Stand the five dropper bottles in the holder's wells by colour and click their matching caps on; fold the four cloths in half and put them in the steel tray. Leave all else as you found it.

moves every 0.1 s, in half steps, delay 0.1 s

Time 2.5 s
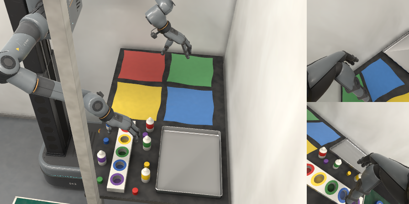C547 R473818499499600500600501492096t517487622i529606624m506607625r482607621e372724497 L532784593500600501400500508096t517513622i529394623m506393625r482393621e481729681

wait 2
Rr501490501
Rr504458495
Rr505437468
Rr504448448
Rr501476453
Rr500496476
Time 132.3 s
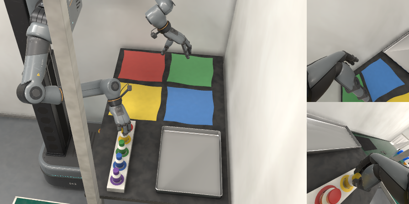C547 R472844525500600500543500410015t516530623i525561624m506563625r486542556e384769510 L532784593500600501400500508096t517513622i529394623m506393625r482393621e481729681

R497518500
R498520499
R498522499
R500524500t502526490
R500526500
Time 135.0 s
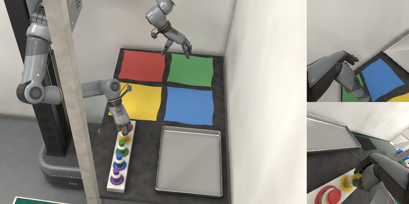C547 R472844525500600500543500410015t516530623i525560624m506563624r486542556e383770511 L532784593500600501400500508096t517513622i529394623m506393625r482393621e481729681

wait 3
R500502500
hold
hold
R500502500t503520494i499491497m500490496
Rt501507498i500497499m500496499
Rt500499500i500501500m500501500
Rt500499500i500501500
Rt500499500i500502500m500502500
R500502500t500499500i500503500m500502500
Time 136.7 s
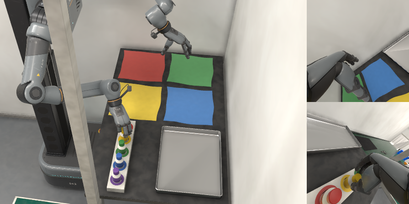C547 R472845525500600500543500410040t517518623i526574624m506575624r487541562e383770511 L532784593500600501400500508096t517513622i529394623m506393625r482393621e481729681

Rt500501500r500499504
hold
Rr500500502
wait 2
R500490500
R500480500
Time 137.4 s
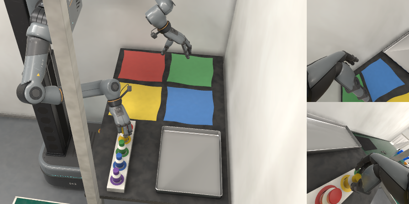C547 R472845525500600500543500410040t517519623i526575624m506575624r487540567e383770511 L532784593500600501400500508096t517513622i529394623m506393625r482393621e481729681

R500468500
R499454502e498482486
R501440506e501478483
R501432511500496500500
R501446521499486502500
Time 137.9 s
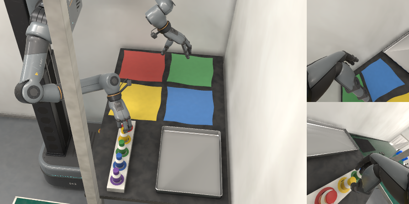C547 R473834526500600500543500410040t517519623i526575624m506575624r487540567e383766508 L532784593500600501400500508096t517513622i529394623m506393625r482393621e481729681

R503466531499474502500
R506482538500468500500
R505494542502466501500
R505496545500466500500
R507496546500466500500
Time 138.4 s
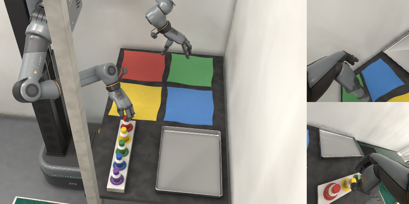C547 R474825534500600500563500422040t517519623i526575624m506575624r487540567e383762505 L532784593500600501400500508096t517513622i529394623m506393625r482393621e481729681

R507498546500466500500e512486489
R507498546500464500500
R505498545502464501500
R505496545503466500500
R505496548501466498500
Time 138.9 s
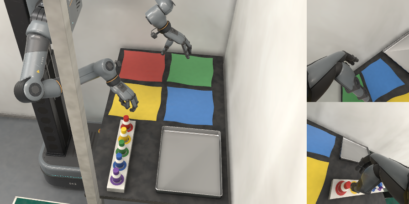C547 R476825548499600499587500450040t517519623i526575624m506575624r487540567e386759503 L532784593500600501400500508096t517513622i529394623m506393625r482393621e481729681

R504496547500466500500
R506496541500470500500
R506498538502472501500
R505498535502474501500
R503498528500478500500
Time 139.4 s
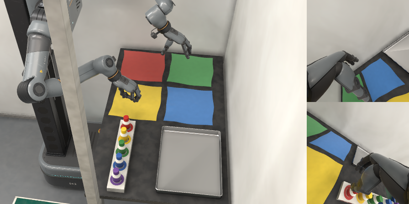C547 R477824560499600500598501478040t517519623i526575624m506575624r487540567e390759502 L532784593500600501400500508096t517513622i529394623m506393625r482393621e481729681

R503498522501482498500
R501500518500486500500
R502498514500490500500
R503498510
R499500504500498500500
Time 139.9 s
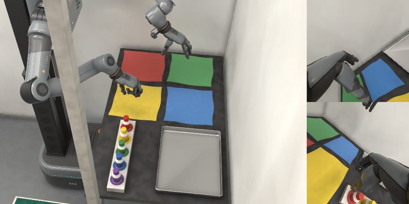C547 R478823565500600500600500492040t517519623i526575624m506575624r487540567e392759502 L532784593500600501400500508096t517513622i529394623m506393625r482393621e481729681

hold
R500500500
hold
B500500499
B500500494
B499500485
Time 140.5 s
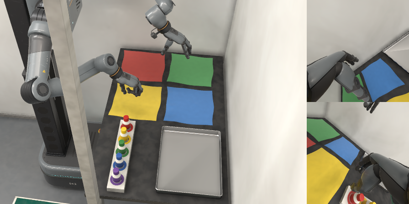C547 R478823565500600500600500492040t517519623i526575624m506575624r487540567e392759502 L532784593500600501400500508096t517513622i529394623m506393625r482393621e481729680

B498500473
R497500498 L498498496 B498500462
Re502492494 L497498495 B498500452
R498500496 B497500444
B497500438
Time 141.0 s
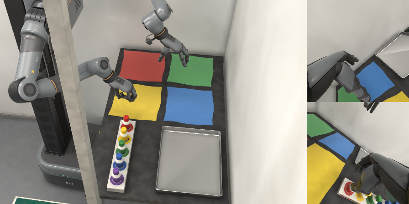C547 R469823553500600499598500479040t517519623i526575624m506575624r487540567e373758502 L525784573500600501402500521096t517513622i529394623m506393625r482393621e488729665

L498500499 B497500432
R497498500 B496500427
B496500423
B496500421
B496500421
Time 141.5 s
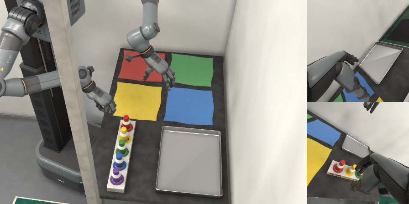C547 R445823533500600500589500454040t517519623i526575624m506575624r487540567e338758510 L505784537500600501411500546096t517513622i529394623m506393625r482393621e493729634

B496500422
B496500425
B496500429
B497500435
B497500443
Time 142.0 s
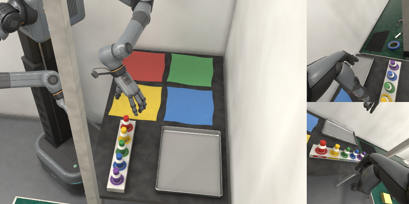C547 R417823520500600500574500432040t517519623i526575624m506575624r487540567e311758523 L477784509501600501426500567096t517513622i529394623m506393625r482393621e491729609

R502500501 B497500451
L503500502 B498500461
R503500502 B499500471
R504500501 B499500481
L504500501 B499500491
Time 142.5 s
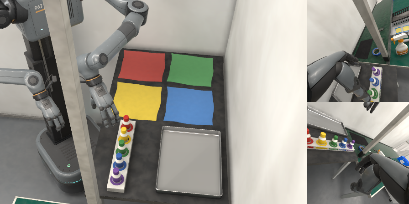C547 R398823516500600500561500421040t517519623i526575624m506575624r487540567e294758537 L454784494501600500439500579096t517513622i529394623m506393625r482393621e486729591

B505500499
B517500502
L504502498 B531500502
B542500502
R509506489 B551500502
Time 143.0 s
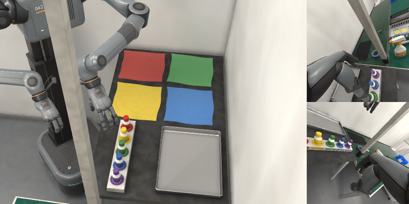C547 R401823509500600499559499420040t517519623i526575624m506575624r487540567e299758529 L457783487501600500440501580096t517513622i529394623m506393625r482393621e493729579

B556500502
B557500502
B554500502
B548500501
B539500501
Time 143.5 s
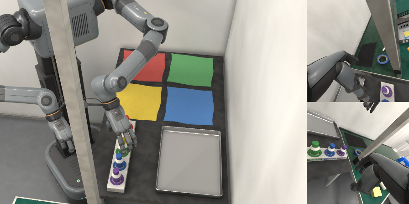C547 R420824484499600500560500420040t517519623i526575624m506575624r487540567e318758505 L477784462500600500440500580096t517513622i529394623m506393625r482393621e511729556

B526500501
B513500500
B503500504
B499500512
B499500525
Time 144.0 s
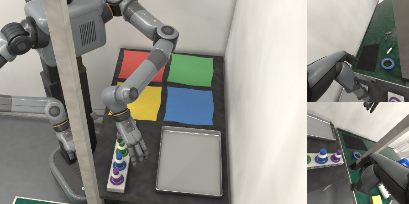C547 R427824476499600500561500421040t517519623i526575624m506575624r487540567e324758498 L484784455500600501439500579096t517513622i529394623m506393625r482393621e515729552

L504500501 B500500537
R508502496 B500500549
L508504499 B500500558
R503500502500498500500 B500500565
L498496506 B500500571
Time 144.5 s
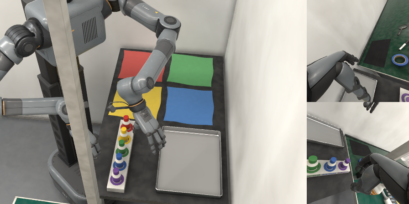C547 R446824481500600500574500432040t517519623i526575624m506575624r487540567e342758483 L505784470500600501426500568096t517513622i529394623m506393625r482393621e520729574

R498498503500500500500 B500500574
B500500576
L503502500 B500500576
B501500575
B501500570
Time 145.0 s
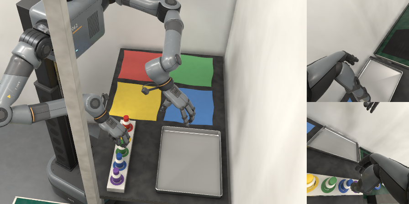C547 R474824497500600500590500456040t517519623i526575624m506575624r487540567e374758469 L534784503500600501410500544096t517513622i529394623m506393625r482393621e519729607

L497498500 B500500563
B500500555
B500500546
B500500535
R498500499 L500500497 B500500524
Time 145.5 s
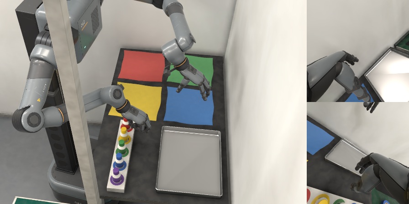C547 R491823513500600500597500475040t517519623i526575624m506575624r487540567e395758466 L548784531500600500403500525096t517513622i529394623m506393625r482393621e514729626

L500500497 B500500512
R497500498 L498500496
hold
hold
hold
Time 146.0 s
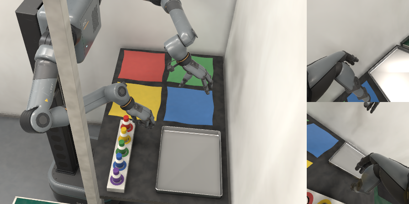C547 R493823517500600500598500480040t517519623i526575624m506575624r487540567e401758465 L550784537500600501402500521096t517513622i529394623m506393625r482393621e512729631

hold
hold
hold
Lr501511502
Lr504542495
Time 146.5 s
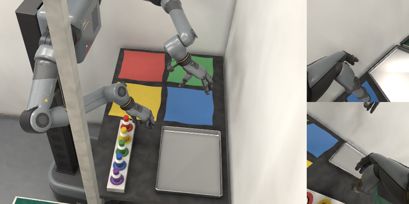C547 R493823517500600500598500480040t517519623i526575624m506575624r487540567e400758465 L550784537500600501402500521096t517513622i529394623m506393625r482393621e512729631

Lr505563468
Lr504552450
Lr501525456
hold
Lr500501493
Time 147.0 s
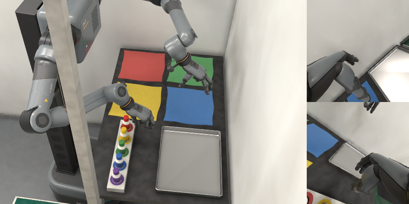C547 R493823517500600500598500480040t517519623i526575624m506575624r487540567e400758465 L550784537500600501402500521096t517513622i529394623m506393625r487460574e512729631

Lr500500495
L498500499r500499496
L495502493495498503500
L488506486487496507500
L479512475478492511500
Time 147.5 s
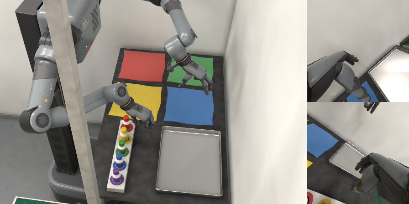C547 R493823517500600500598500480040t517519623i526575624m506575624r487540567e400758465 L550784536499600498402499520096t517513622i529394623m506393625r487460567e512730631

L472514465472488516500
L465514457464484523500
L460512450456480529500e493536502
L454508443451474535500e489542504
L452500439446470542500e485550503
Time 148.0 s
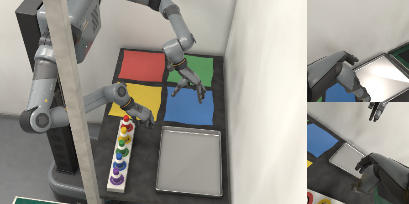C547 R493823517500600500598500480040t517519623i526575624m506575624r487540567e400758465 L540788523481591464402483508096t517513622i529394623m506393625r487460567e510740631

L452492439440464549500e481558508
L458480441437458557500e477562507
L467468445433454564500e473564509
L478460454430450575500e467568509
L492454468428446584500e460572509
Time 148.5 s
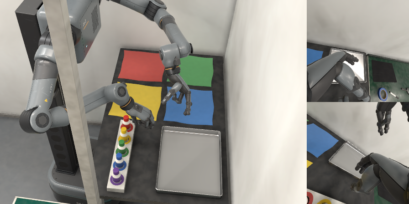C547 R493823517500600500598500480040t517519623i526575624m506575624r487540567e400758465 L528781505470538413425434497096t517513622i529394623m506393625r487460567e503757633

L511450483428444591500e454572509
L530452501428442596500e447570509
L548458520426442602500e441570509
L563468543424442605500e436568510
L574484564420444607500e431564509
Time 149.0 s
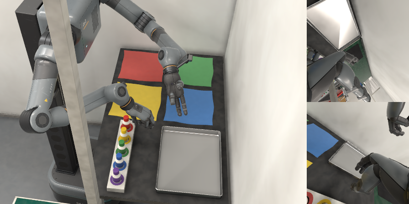C547 R493823517500600500598500480040t517519623i526575624m506575624r487540567e400758465 L537766504525466410500407536096t517513622i529394623m506393625r487460567e488776635

L582502583417444608500e427560508
L584524603415446606500e423554507
L580544618413446602500e419548505
L571562629412446594500e419542505
L560576637411446585500e419536505
